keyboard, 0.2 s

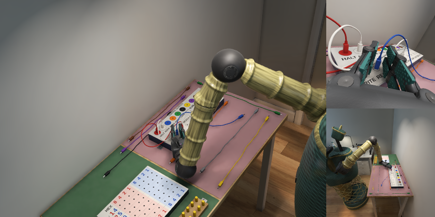R -40 1191 1235, -13 2 99, 99 0 13, 22. Base. Camera 1270, -6 65 76, 100 9 0

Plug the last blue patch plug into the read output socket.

> a1 s1
